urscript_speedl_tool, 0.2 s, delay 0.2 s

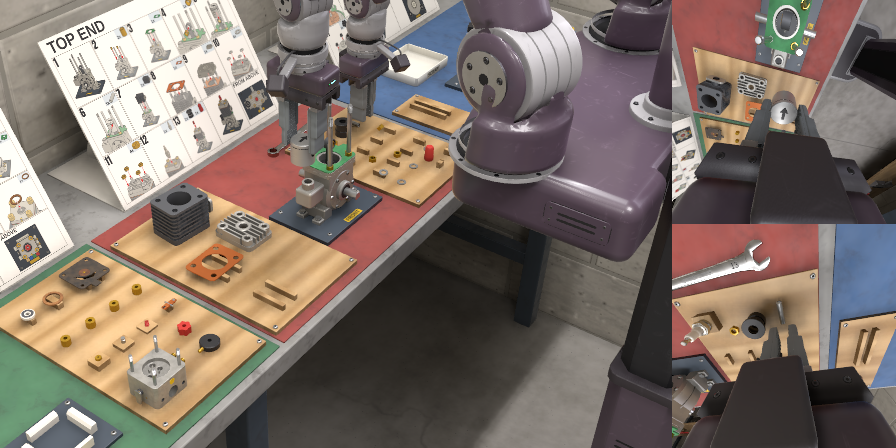R 65 863 1522, 0 100 0, 58 0 82, 14. L -36 714 1175, 0 100 1, 85 1 -52, 36. Base. Camera 1771, 1 59 80, 100 -2 0

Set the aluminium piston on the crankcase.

speedl(in_tool([0.000, 0.000, 0.000, 0.00, 0.00, 0.00]), a=5) # right
rq_move(217) # right
speedl(in_tool([0.206, -0.035, -0.059, -0.02, 0.02, 0.11]), a=5) # left
rq_move(178) # left
set_base([0.000, 0.000, 0.00])
